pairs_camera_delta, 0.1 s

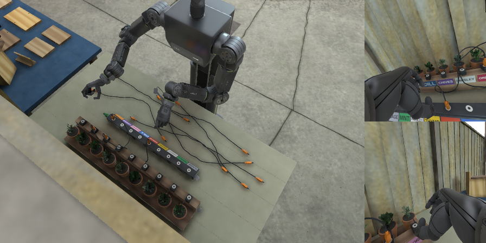R -473 -114 1345, -20 97 11, -96 -16 -24, 14, tips 14 21 90, 14 58 92, 5 37 62, -8 34 56, -18 33 50. L -132 17 1302, -41 64 66, 9 -69 72, 15, tips 14 -20 90, 14 -59 91, 5 -36 62, -8 -34 55, -18 -33 50. Base. Camera 1314, 0 -50 -87

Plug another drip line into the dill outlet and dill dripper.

R: position x=-21 y=-43 z=+29 rotation rx=+11.0 ry=-4.6 rz=-1.1 grip=+1 thumb thumb_x=+0 thumb_y=+0 thumb_z=+0 index index_x=+0 index_y=+0 index_z=+0 middle middle_x=+0 middle_y=+0 middle_z=+0 ring ring_x=+0 ring_y=+0 ring_z=-1 little little_x=+0 little_y=+0 little_z=+0 | L: position x=+28 y=-18 z=+10 rotation rx=-2.5 ry=+10.5 rz=-1.0 grip=+1 thumb thumb_x=+0 thumb_y=+0 thumb_z=+0 index index_x=+0 index_y=+0 index_z=+0 middle middle_x=+0 middle_y=+0 middle_z=+0 ring ring_x=+0 ring_y=+0 ring_z=+0 little little_x=+0 little_y=+0 little_z=+0
